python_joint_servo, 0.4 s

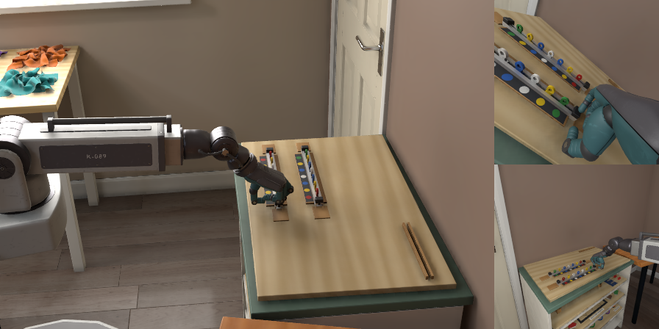R joints 10 86 22 -1 -48 4, 658 -90 813, 3 2 -100, 97 -22 2, 13, tips 18 25 104, 18 69 101, 7 36 87, -9 31 78, -18 32 70. Torso joints 543. Base. Camera 204 -1514 1793, 23 84 -50, 96 -28 -3
arm.servo_j([0.171, 1.502, 0.022, -0.016, -0.836, 0.071])
arm.gripper.move(0.013)
arm.move_thumb(0.018, 0.025, 0.104)
arm.move_index(0.018, 0.069, 0.101)
arm.move_middle(0.007, 0.036, 0.087)
arm.move_ring(-0.009, 0.031, 0.078)
arm.move_little(-0.018, 0.032, 0.070)
torso.move(0.543)
base.move(0.000, 0.000, 0.000)

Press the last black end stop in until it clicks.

arm.servo_j([0.170, 1.483, 0.024, -0.014, -0.835, 0.066])
arm.gripper.move(0.014)
arm.move_thumb(0.017, 0.025, 0.104)
arm.move_index(0.017, 0.072, 0.108)
arm.move_middle(0.007, 0.036, 0.086)
arm.move_little(-0.018, 0.033, 0.070)
torso.move(0.542)
